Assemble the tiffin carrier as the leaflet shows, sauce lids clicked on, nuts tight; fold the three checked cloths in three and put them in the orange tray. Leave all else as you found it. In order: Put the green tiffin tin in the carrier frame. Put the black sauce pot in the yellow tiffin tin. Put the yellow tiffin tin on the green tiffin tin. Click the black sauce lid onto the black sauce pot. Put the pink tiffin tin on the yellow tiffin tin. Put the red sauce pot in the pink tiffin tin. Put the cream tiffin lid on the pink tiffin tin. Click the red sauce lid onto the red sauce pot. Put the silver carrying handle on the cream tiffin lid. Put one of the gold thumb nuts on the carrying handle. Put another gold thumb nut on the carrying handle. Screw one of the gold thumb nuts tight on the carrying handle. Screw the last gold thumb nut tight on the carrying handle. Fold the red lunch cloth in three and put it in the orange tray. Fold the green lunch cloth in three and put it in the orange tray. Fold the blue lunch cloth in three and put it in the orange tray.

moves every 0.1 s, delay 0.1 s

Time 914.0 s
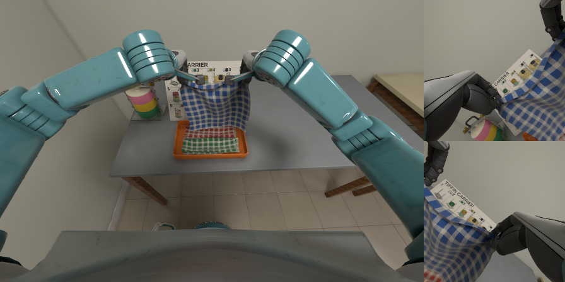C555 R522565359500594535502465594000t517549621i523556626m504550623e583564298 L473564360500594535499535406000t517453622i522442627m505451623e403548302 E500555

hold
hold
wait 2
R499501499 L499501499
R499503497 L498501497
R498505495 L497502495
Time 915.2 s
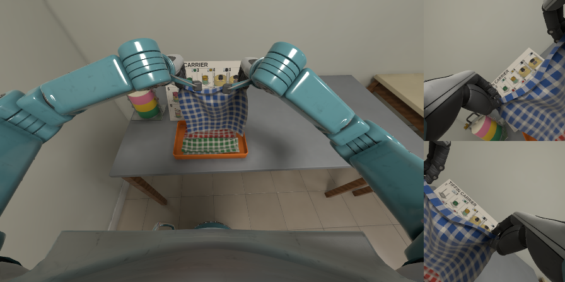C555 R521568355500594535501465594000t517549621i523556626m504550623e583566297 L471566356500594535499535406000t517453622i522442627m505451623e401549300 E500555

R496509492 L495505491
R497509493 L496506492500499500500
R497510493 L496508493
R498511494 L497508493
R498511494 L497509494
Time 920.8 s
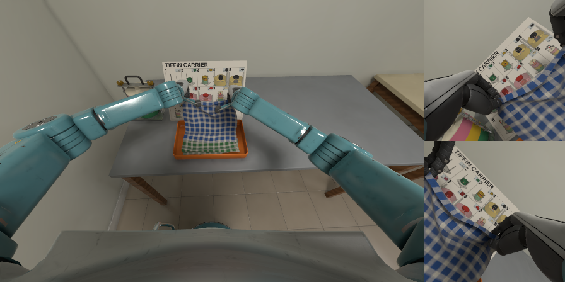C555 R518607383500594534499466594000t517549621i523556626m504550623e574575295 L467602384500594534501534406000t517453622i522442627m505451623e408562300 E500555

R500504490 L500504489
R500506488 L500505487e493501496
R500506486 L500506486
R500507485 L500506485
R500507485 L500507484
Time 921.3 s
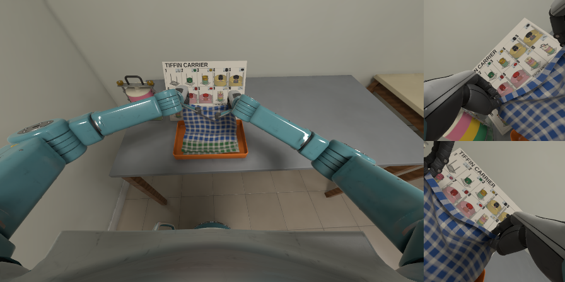C555 R518610377500594534499466594000t517549621i523556626m504550623e576578292 L467605377500594534501534406000t517453622i522442627m505451623e405564298 E500555

R500507486 L500507485
R500507486 L500508486
R500508487 L500509486
R500509487 L500509486
R500510487 L500510487
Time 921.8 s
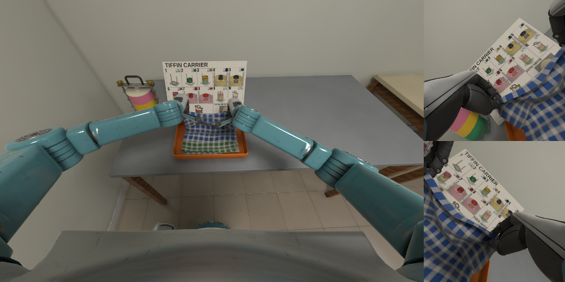C555 R518614369500594534499466594000t517549621i523556626m504550623e579582288 L467609370500594534501534406000t517453622i522442627m505451623e403567294 E500555

R500510488e505504494 L500510487
R500511488e504503495 L500511487
R500511488 L500511487
R500511488 L500511488
R500510488 L501511487
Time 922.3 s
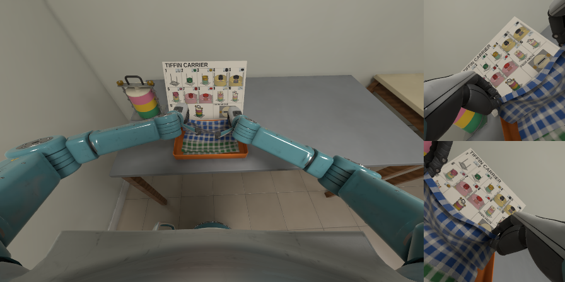C555 R518619363500594534499466594000t517549621i523556626m504550623e581585285 L467614363500594534501534406000t517453622i522442627m505451623e401571291 E500555

R500510488 L501510488e497503496
R500510488 L500510488
R500510490 L500509489
R500509491 L500509490
R500506493 L500507492
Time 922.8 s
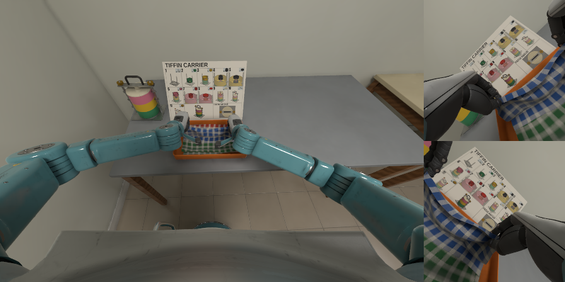C555 R518625357500594534499466594000t517549621i523556626m504550623e582588281 L467619357500594534501534406000t517453622i522442627m505451623e400573289 E500555

R500504495 L500505495
R500502498 L500502498
hold
hold
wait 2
R500501501499500500500 L500501501
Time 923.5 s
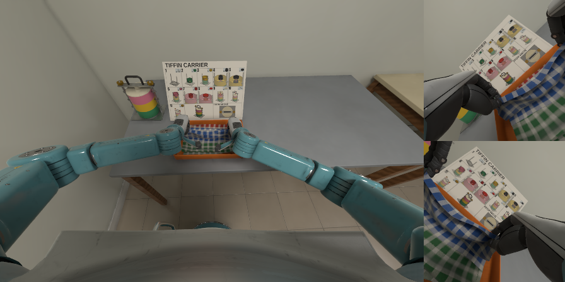C555 R518626355500594534499466594000t517549621i523556626m504550623e583589279 L467621355500594534501534406000t517453622i522442627m505451623e399575287 E500555

R500502502497500500500 L500502503499500500500
R500503504495500500500 L500504505497500500500
R500504506494500500500 L500505507497500500500
R500506507493500500500m500493497 L499507509497500500500
R500506508492500500500 L499507510496500499500
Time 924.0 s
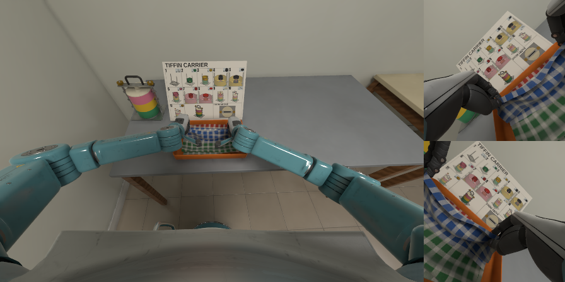C555 R518628357500596527499473596000t517549621i523556626m504550623e581588281 L467623357500595531501531405000t517453622i522442627m505451623e400574288 E500555

R501506509491500499500 L500507511496500499500
R501507508491500500500 L500508511496500500500
R500507507491500500500 L500508510496500500500
R500507507491500500500 L499508509496500500500
R500506507491500500500 L500509509495500500500
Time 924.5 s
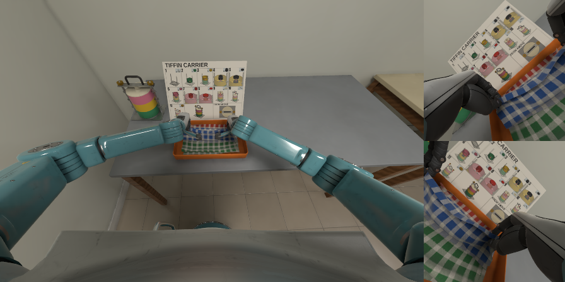C555 R518632360500599511499489599000t517549621i523556626m504549624e578585286 L467627362500597524501524403000t517453622i522442627m505451623e403574290 E500555

R500506507492500500500 L499510510495500500500
R501507507492500500500 L499509510495500500500
R500507506491500500500e491492511 L500510508494500500500e508495508
R501507506491500500500 L500510508494500500500
R500506506491500500500 L499510508494500500500
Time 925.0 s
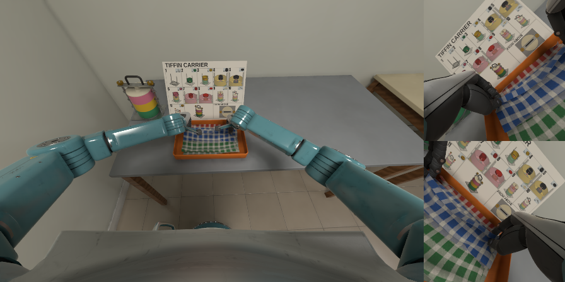C555 R518635363500600495499505600000t517549621i523556626m504549624e573582290 L466633366500599514501514401000t517453622i522442627m505451623e407573293 E500555

R500506506491500500500 L499510508494500500500
R500506505492500499500 L499509508494500500500
R501506505493500499500 L500509508495500500500
R500505504493500500500 L500508507496500500500
R500504503495500500500 L500506504497500500500
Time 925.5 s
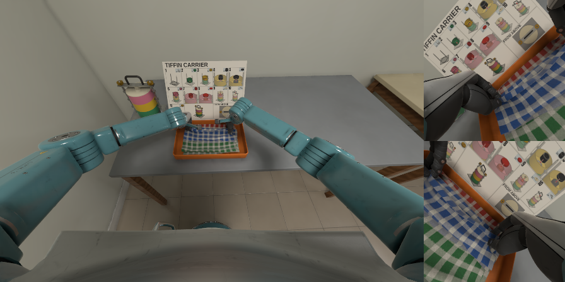C555 R518639365501598480499520598000t517549621i523556626m504549624e566578295 L466638370500600503501503400000t517453622i522442627m505451623e413572296 E500555

R500503502497500500500 L499504503497500500500
hold
hold
L500500500
hold
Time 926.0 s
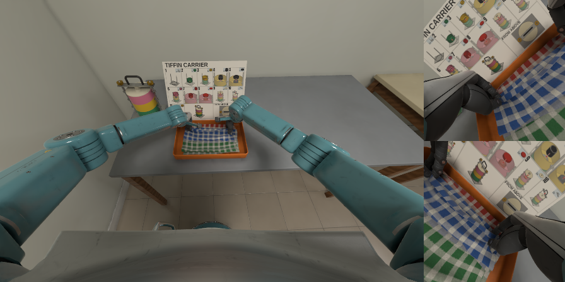C555 R518639366500597476499524597000t517549621i523556626m504549624e563577296 L466639371500600500501500400000t517453622i522442627m505451623e415571297 E500555

R500500500
hold
Lm500505497
Rt501513493i497484493m501498498 Lt501485493i498519492m500501499
R500499501t499500500i498493497m501503500 L500499500t499499499i499509496m499496501
R500499502t498484503i499505500m500512502 Lt498514502i499497498m499487502
R500498503t498487503i499501499m500507502 L500498500t498511503i499502499m499492503
R500499503t498481503i498506499m500513502 Lt497518503i499497499m500486503
R500499504t499486501i499508500m500510500 L500498501t499512501i500493500m500490501
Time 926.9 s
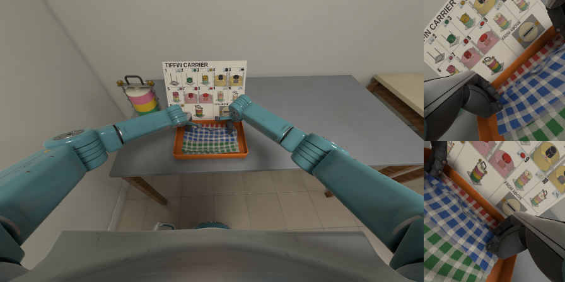C555 R518639367500597476499524597005t515537624i522558625m504558625e563577297 L466639371500600500501500400006t516463624i521441625m504442625e415571297 E500555

R500498506t500492500m500508500 L500497502m500492500
R500496508m500503500 L500496503t500503500m500497500
R500496509 L500495503
R500496508 L500495502
R500497505 L500497501
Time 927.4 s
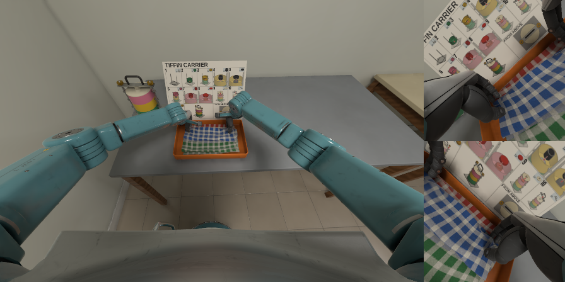C555 R518637371500597476499524597023t515527624i521566625m504566625e559574299 L466637372500600500501500400024t515473625i521434625m504434626e415570298 E500555

hold
hold
hold
R500496500 L500496500
R500492500501500500500 L500492500501500500500
R500487500502500500500 L500487500502500500500
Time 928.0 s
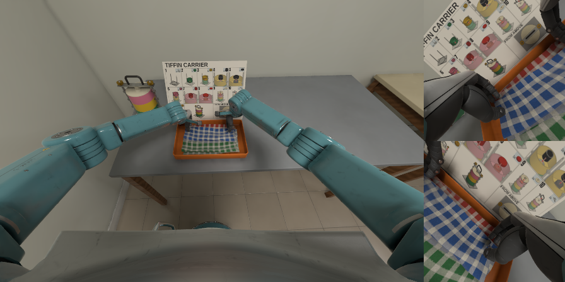C555 R518636371500597477499523597024t515527624i521566625m504566625e560573299 L466635373500600500501500400023t515473625i521434625m504434626e414570298 E500555

R501484499503500500500 L499484499503500500500
R502479497503500500500 L499480497503500500500
R503478494503500500500 L498479494503500500500
R504482492505500500500 L496480489504500500500e482493496
R505487489507500500500t500497500i500503500m500503500e524504493 L494484485506500500500t500502500i500498501m500498500e479495493
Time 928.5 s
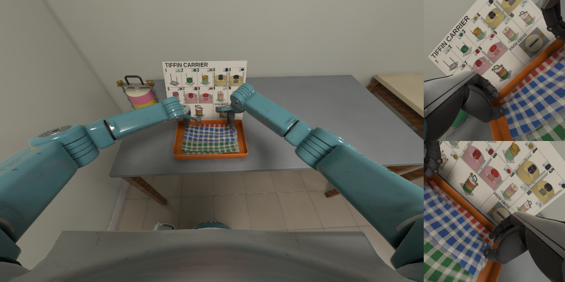C555 R519627370500598481499519598024t515527624i521566625m504566625e566573298 L466627371500600505501505400023t515473625i521434625m504434626e410568297 E500555

R506488485509500500500 L493487482506500500500t500503500i500496501m500497500
R507488482510500500500 L493488480505500500500t500502500i500498500m500498500
R507488480510500500500t500495500i500505500m500505500 L493488479505500500500t500505500i500495500m500495500
R508488479510500501500t500497500i500503500m500503500 L492489479505500500500t500501500i500499500m500499500
R508487479510500500500t500494500i500506500m500506500 L492489480505500500500t500506500i500494500m500494500
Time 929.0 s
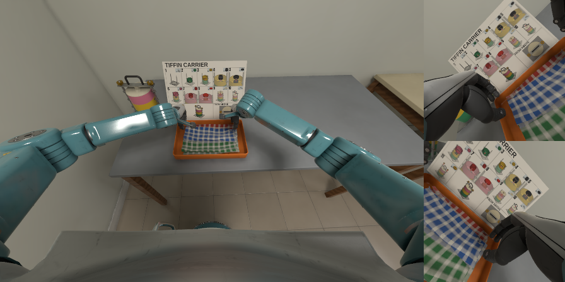C555 R522620363500600498499502600031t515524624i521570625m504570625e579577292 L462619362500599516501516401029t515475624i521431626m504431626e399567293 E500555

R508487479510500500500t500498500i500502500m500502500 L492488480505500500500t500502500i500499500m500499500
R508488479510500500500t500493500i500507500m500507500 L493488480505500500500t500507500i500494500m500494500
R509488479510500500500t500498500i500502500m500502500 L493488480506500500500t500501500i500499500m500499500
R508487479510500500500t500493500i500507500m500507500 L493488480506500500500t500506500i500494500m500494500e486496489
R508487480509500500500t501498500i500502500m500501500 L492489480505500500500t500501500i500499500m500499500
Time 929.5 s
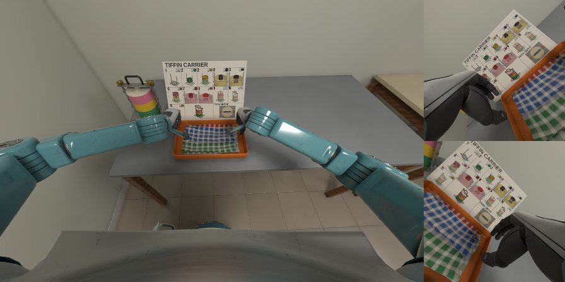C555 R526613352500598517499483598045t515517624i521577625m504577625e591580284 L458613352500597526501526403041t515481624i521425626m504425626e390567286 E500555

R508489482509500500500t501493500i500507500m500506500 L493490482504500501500t500507500i500494500m500494500
R507491484508500500500t500498500i500501500m500501500e514499489 L494492484504500501500t500501500i500499500m500499500
R505493488506500500500t500493500i500506500m500507500 L496493488503500500500t500506500i500494500m500494500
R503495492503500500500t500493500i500507500m500507500 L497496492502500500500t501510500i500490500m500490500
R501498496m500507500 L498498496
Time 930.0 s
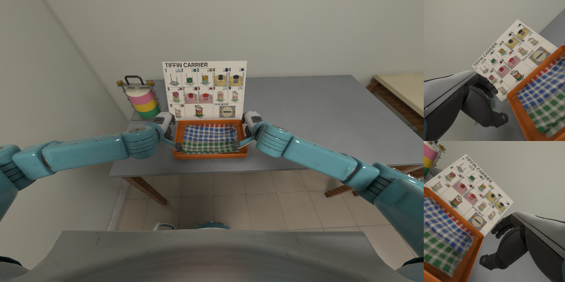C555 R530608344499595532499468595056t515511624i521582625m504582625e598580277 L455608343500594534500534406050t515486625i521420626m504420626e384566281 E500555

R500499499501500500500t500496500
R500500500
Lt500501500
hold
R501499499t500497500i500502500m500503500 L500499500t500502500i500498500m500498500
R502498498499500500500 L499498498t500502500
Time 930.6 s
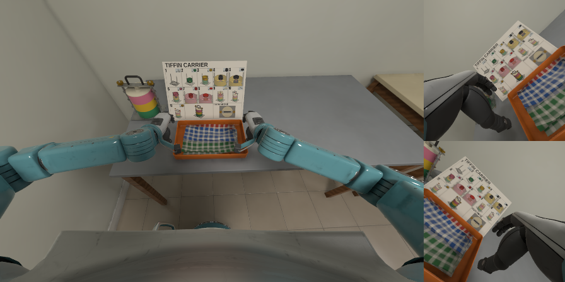C555 R530607343499594534499466594069t515505624i521589625m504589625e599580276 L454607342500594534500534406070t515496625i521411626m504411626e384566280 E500555

R503496497t500495500i500505500m500504500 L498496496499500500500t500504500i500495500m500495500
R504494496499500500500m500503500 L497495495
R506493494498500499500t500495500i500505500m500504500 L497493494498500500500t500505500i500495500m500495500
R507492493497500499500 L496492493497500500500
R508491492t500496500i500504500m500505500 L496490492t500505500i500496500m500495500
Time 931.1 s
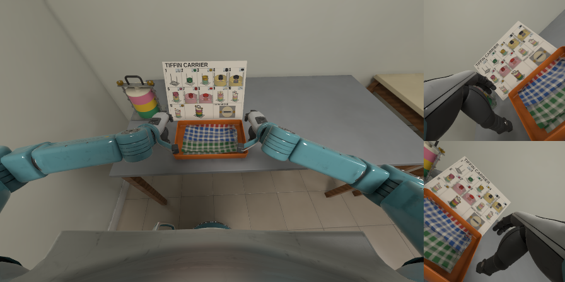C555 R533604340500595532499468595082t515498624i521595626m504595625e601578275 L453604340500595532500532405081t515501625i522405626m504405626e382564279 E500555

R508490492498500500500t500497500i500503500 L495490492498500500500
R508490491498500500500t500496500i500504500m500505500 L495490491497500500500t500505500i500496500m500495500
R507491491497500500500i500503500 L495491492
R508491492497501500500t500496500i500504500m500505500 L496491492498500500500t500504499i500496499m501496499
R508490492 L496490492497500500500
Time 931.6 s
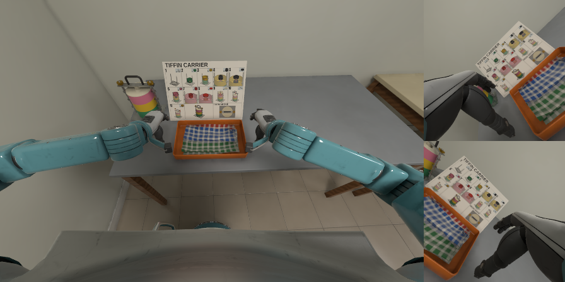C555 R537599336500596528499472596093t515493624i521601625m504601626e605575274 L450599335500596528500528404094t515508624i522399626m504399626e379560278 E500555

R507491493498500500500t500496499i500504499m500505500 L496491492t500504499i500496499m500495500
R506492493 L496492493498500500500
R505493495498500500500 L496494495
R504495496 L497495496499499500500
L499497498
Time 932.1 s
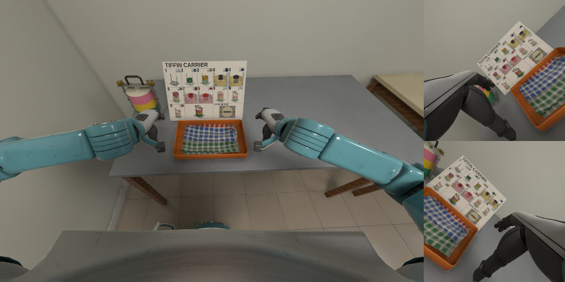C555 R540595332500597524500476597096t515488623i521606624m504606626e608572273 L448595331500597525500525403096t515512623i522395624m504393626e377558277 E500555

R501499499 L500499499499500500500
Le499496502
L500500500
hold
hold
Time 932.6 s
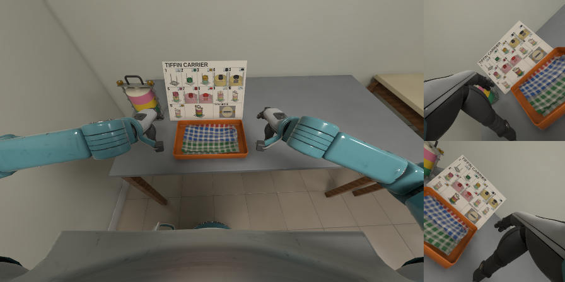C555 R541594332500597524500476597096t515488623i521606624m504606626e609572273 L448594331500597524501524403096t515512623i522395624m504393626e377556277 E500555

hold
hold
hold
hold
hold
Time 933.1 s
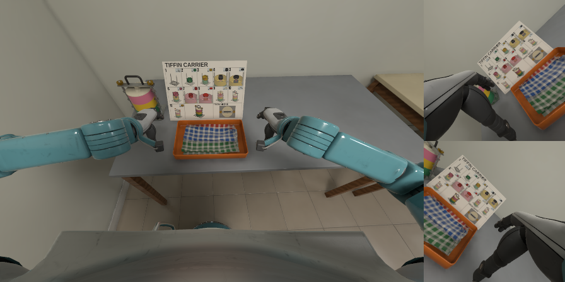C555 R541594332500597524500476597096t515488623i521606624m504606626e608572273 L448594331500597524501524403096t515512623i522395624m504393626e377556277 E500555

hold
hold
hold
hold
hold
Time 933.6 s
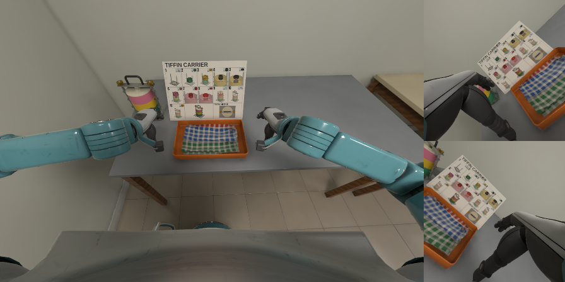C555 R541594332500597524500476597096t515488623i521606624m504606626e608572273 L448594331500597524501524403096t515512623i522395624m504393626e377556277 E500555

done
